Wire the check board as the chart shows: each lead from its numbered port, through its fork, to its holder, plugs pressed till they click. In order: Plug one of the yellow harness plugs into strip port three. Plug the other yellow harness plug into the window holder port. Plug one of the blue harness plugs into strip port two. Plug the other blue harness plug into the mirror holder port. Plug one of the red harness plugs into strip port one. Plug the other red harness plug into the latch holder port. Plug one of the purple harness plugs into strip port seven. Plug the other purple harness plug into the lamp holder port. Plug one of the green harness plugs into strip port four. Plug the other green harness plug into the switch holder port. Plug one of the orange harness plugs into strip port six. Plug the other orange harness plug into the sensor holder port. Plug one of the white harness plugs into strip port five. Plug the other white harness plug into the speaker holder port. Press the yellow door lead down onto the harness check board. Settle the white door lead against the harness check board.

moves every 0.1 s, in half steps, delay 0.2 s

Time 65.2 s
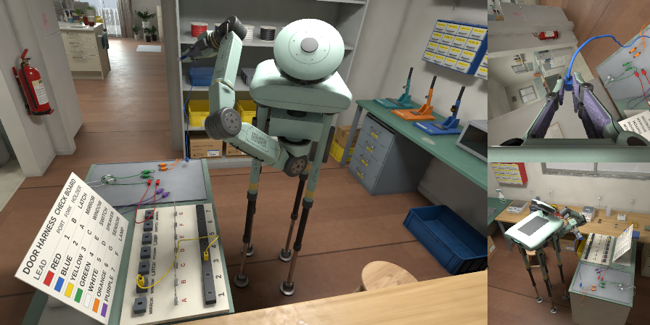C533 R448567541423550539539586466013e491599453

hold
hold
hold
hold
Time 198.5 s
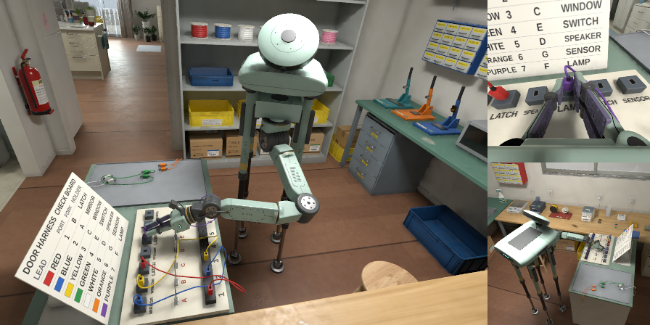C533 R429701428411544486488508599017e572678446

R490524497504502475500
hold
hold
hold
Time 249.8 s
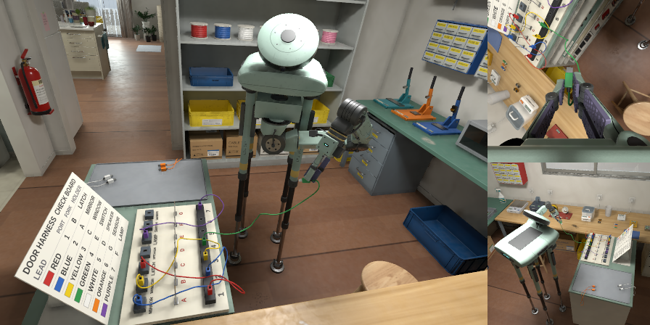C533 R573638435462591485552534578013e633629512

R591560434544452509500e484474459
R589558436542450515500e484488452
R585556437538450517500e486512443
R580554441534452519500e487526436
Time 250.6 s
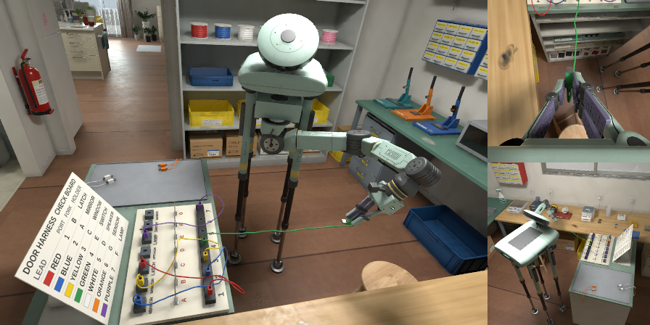C533 R609660410443582507488484598013e627631492

hold
hold
hold
R501500498
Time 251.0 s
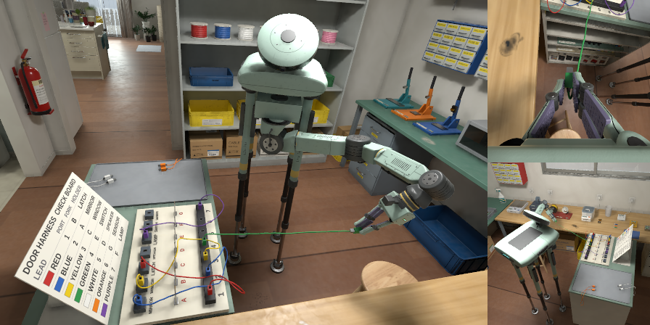C533 R612663408440580506481479596013e626633489

hold
R492500501500502497500
R475502506499508494500
R449506513500516487500
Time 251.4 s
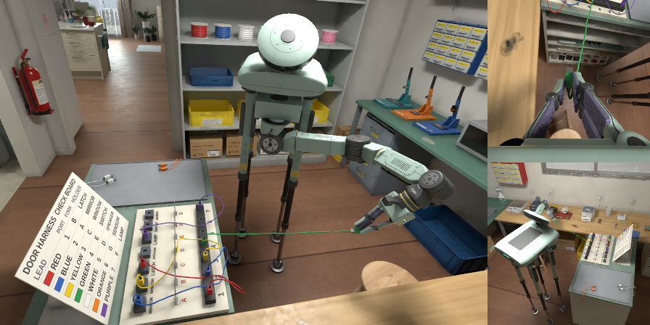C533 R611663408441581506482479596013e626632489

R421510519499526479500
R399512525497532475500
R384514528494536472500
R378516528494538469500e485462490
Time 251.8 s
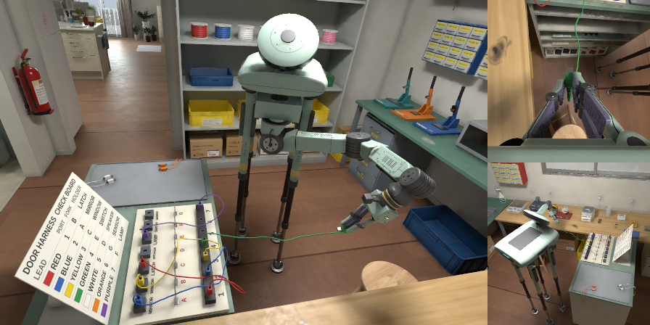C533 R596665411454588514495482598013e626629491

R375516529491538470500
R374514527490536471500
R376514527488536473500
R379514527487536472500
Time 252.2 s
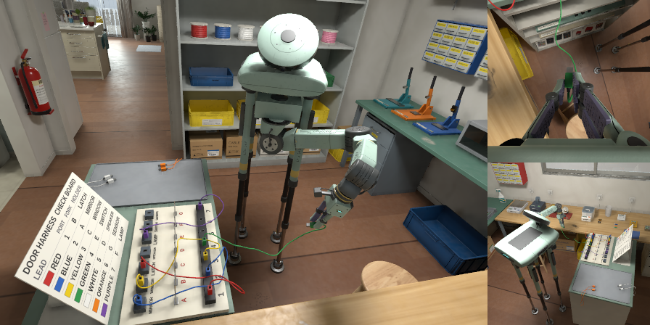C533 R570668418480597517519487597013e622621488

R376514527484536472500
R375514526481536475500e445486434
R378514526482534478500e437492428
R376514524482536478500e428502420
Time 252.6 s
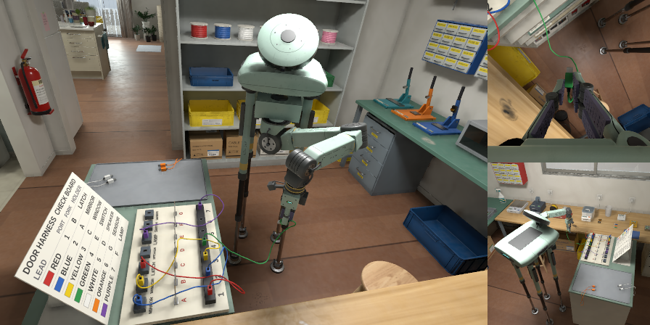C533 R544671423504600507542492591013e611615476

R376514524481538479500e415504417
R373516522480544484500
R373516519480552489500
R376516514485558496500
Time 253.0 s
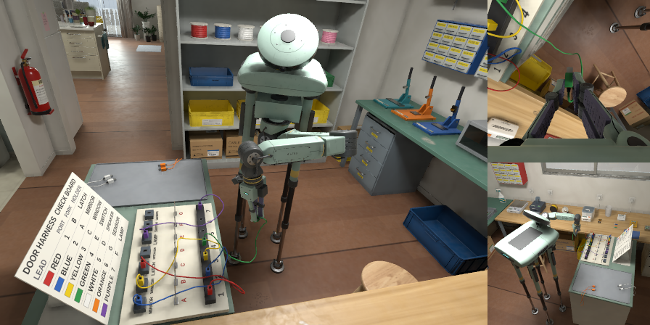C533 R518674429519598490565496576013e593614460

R386516512493562502500
R395516506499566504500
R409512502506568505500
R421512496512568504500
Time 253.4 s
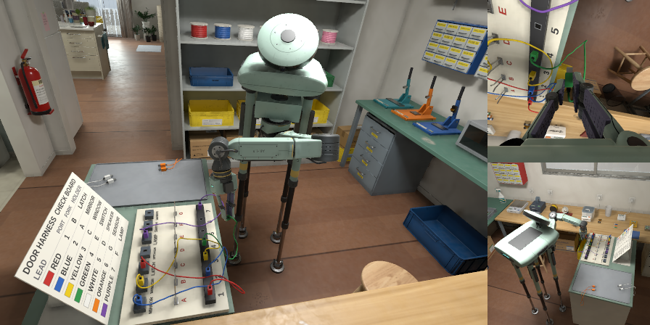C533 R493678431512596476591499541013e576615450

R433512495515566504500
R437512493518566504500
R438512494517566501500
R443512498517566498500
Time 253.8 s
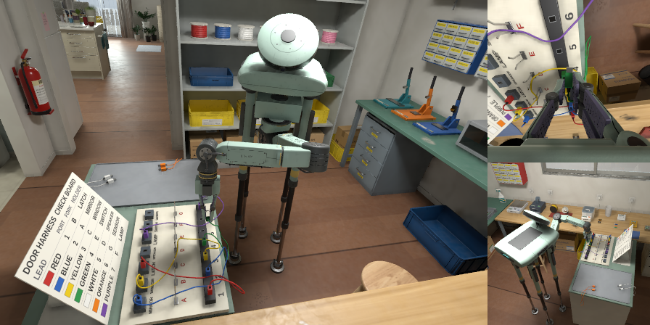C533 R478680431500599483600499493013e568623445

R449510503512566497500e454516487
R460510512510566497500e463510491
R471508520504566498500
R479510529501566498500
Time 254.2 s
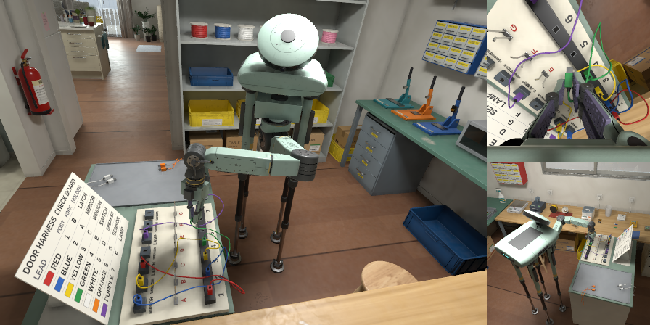C533 R467683432497600495585500447013e559628441

R484510533500568500500
R484510536500566500500
R487508533500562500500
R490508528500552500500
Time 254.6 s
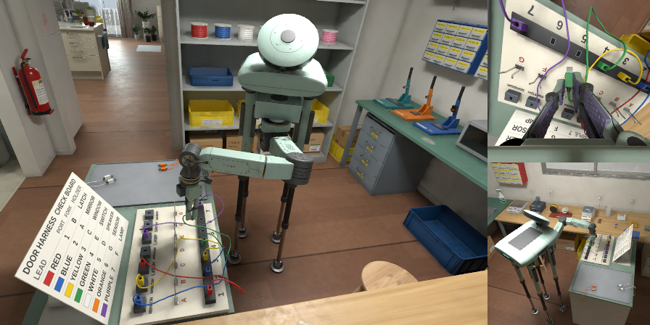C533 R463685438496600497550499414013e556631440

R492506519502538501500
R496502512502522501500
R498500506500510500500
hold
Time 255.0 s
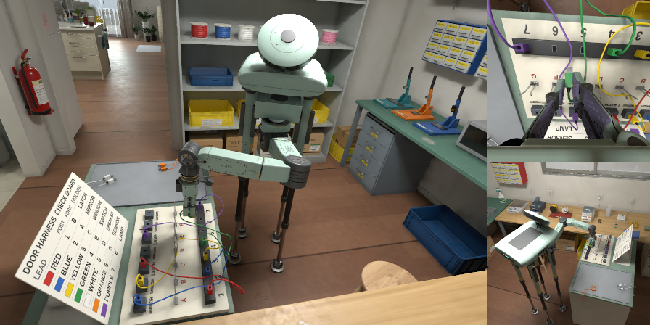C533 R462686443495600499523500403013e555633440

hold
hold
R490500497
R477500494
R462500490
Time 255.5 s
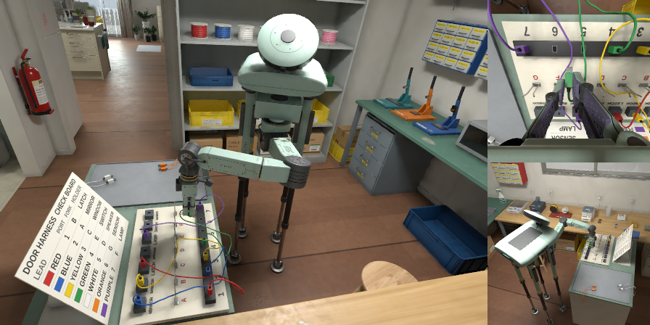C533 R461686443495600498522500402013e554633440

R456500488
R460500489
R471500492
R485500496
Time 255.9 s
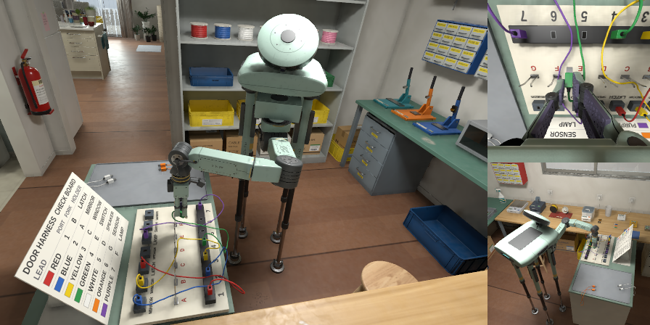C533 R453686441495600499522500402013e545633439

R496500499
hold
hold
R486500492
R471500482
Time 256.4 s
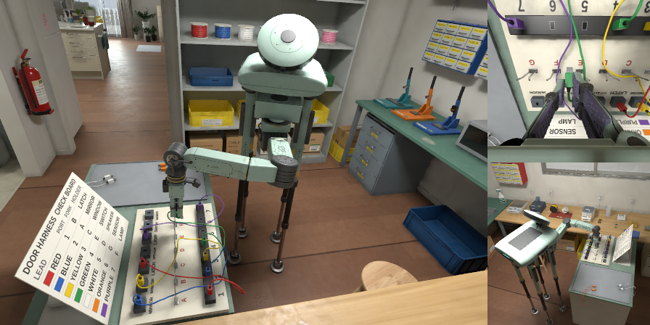C533 R451686440495600498522500402013e544633439

R454502481
R444506484
R447522489500500500500
R459540491500500497500
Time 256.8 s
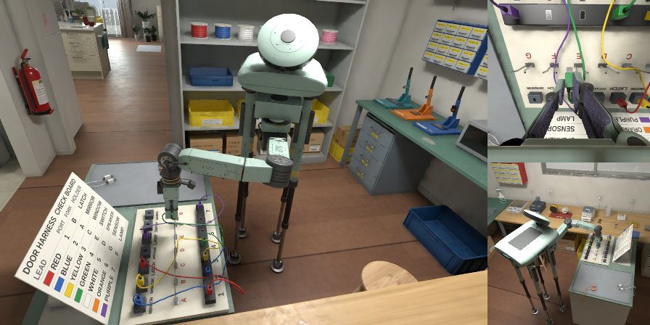C533 R444686437495600499522500402013e535634440

R472552493501500496500
R481552495501498496500
R484548500500496500500
R486540502497490508500
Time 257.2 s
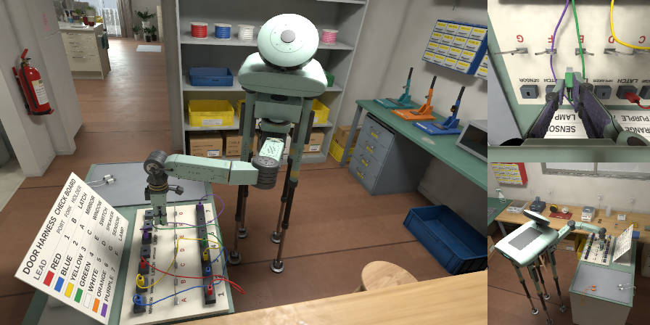C533 R436695436498600500522500402013e526638441

R488516508491476521500
R493490512488464534500
R496476518483456540500
R496476518479454542500
